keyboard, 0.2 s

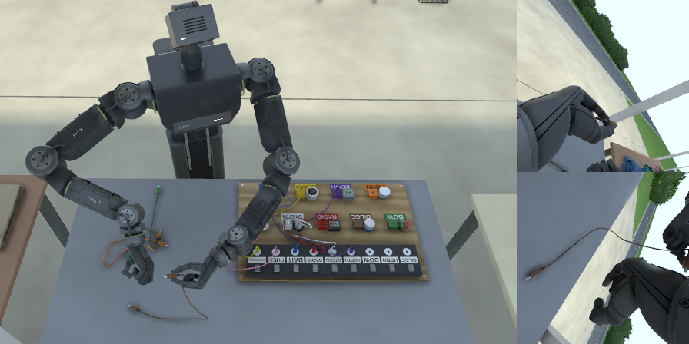R -335 1257 543, -46 61 -65, 88 19 -43, 13, tips 14 20 90, 15 55 91, 5 37 62, -8 34 55, -18 33 50. L -193 1136 506, -100 -4 -8, -6 -24 97, 4, tips 12 -26 104, 14 -46 105, 6 -38 53, -9 -36 47, -18 -35 43. Base. Camera 1436, 2 79 61, 100 -3 0

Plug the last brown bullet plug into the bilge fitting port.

R> a4 f18 i2 e11 l9 x1 thumb 0 1 0 index -1 2 0 L> x4
